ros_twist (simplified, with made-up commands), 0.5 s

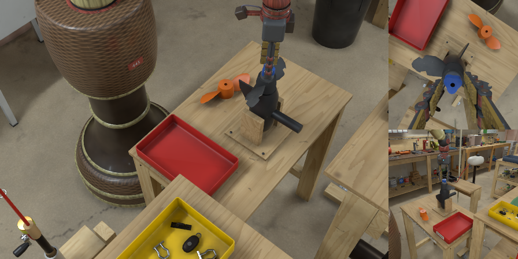R 635 149 297, 1 0 -100, -63 77 0, 43. Camera 1144 -529 1162, -46 37 -81, 67 74 -4

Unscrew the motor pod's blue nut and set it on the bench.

twist: {linear: {x: 0.000, y: 0.000, z: 0.001}, angular: {x: -0.01, y: 0.00, z: 0.00}}
gripper: {position: 0.003}
